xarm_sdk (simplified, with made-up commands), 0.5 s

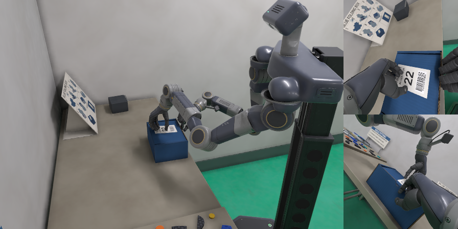R 452 -195 65, 35 47 -81, 49 65 59, 5, tips 15 32 124, 16 59 125, 7 43 74, -10 40 66, -21 39 59. L 554 -128 103, -16 7 -99, -89 42 17, 36, tips 15 -24 125, 20 -76 126, 4 -74 126, -12 -70 122, -27 -73 109. Base. Camera 295 1091 816, 15 -88 -46, -99 -16 -2
right.set_servo_cartesian([452.3, -195.1, 65.1, 144.1, -0.1, 143.1])
right.set_gripper_position(41)
right.move_thumb(15.2, 31.8, 124.5)
right.move_index(15.7, 59.3, 124.7)
right.move_middle(6.5, 43.4, 74.1)
right.move_ring(-9.8, 40.3, 65.9)
right.move_little(-21.1, 38.9, 59.2)
left.set_servo_cartesian([554.2, -128.1, 102.7, 170.1, -0.1, -115.2])
left.set_gripper_position(321)
left.move_thumb(14.9, -23.7, 124.7)
left.move_index(19.8, -76.2, 126.1)
left.move_middle(4.5, -73.7, 126.4)
left.move_ring(-12.4, -70.3, 121.5)
left.move_little(-27.5, -72.9, 109.5)
base.move(0.0, 0.0, 0.0)

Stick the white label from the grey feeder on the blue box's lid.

right.set_servo_cartesian([453.5, -195.7, 64.5, 144.1, -0.1, 142.8])
right.set_gripper_position(68)
right.move_thumb(14.7, 31.5, 124.1)
right.move_index(14.7, 65.9, 126.7)
right.move_middle(6.5, 43.5, 74.2)
right.move_ring(-10.0, 39.8, 66.3)
right.move_little(-21.0, 39.1, 58.5)
left.set_servo_cartesian([520.8, -140.3, 96.6, 168.9, -0.1, -115.3])
left.set_gripper_position(282)
left.move_thumb(14.8, -23.7, 124.7)
left.move_index(21.4, -71.0, 125.7)
left.move_middle(4.5, -69.7, 125.4)
left.move_little(-27.4, -72.8, 109.5)
base.move(-0.1, -0.1, 0.0)
